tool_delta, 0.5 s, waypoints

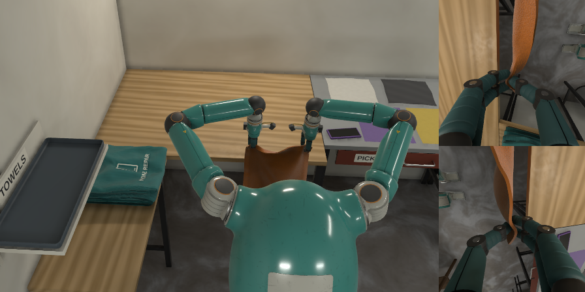R 357 1118 1366, 1 98 20, 4 -20 98, 0, tips 0 -7 146, 12 7 148, -12 5 147. L 141 1117 1381, 2 98 22, -5 22 -97, 0, tips 0 3 145, 12 -11 146, -12 -10 146. Base. Camera 2074, 0 63 78, 100 0 0

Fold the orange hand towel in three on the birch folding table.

R498505531502500500500t500526484i500478488m500478488 L498498530498499500501t500475484i500520491m500518491 B500500500
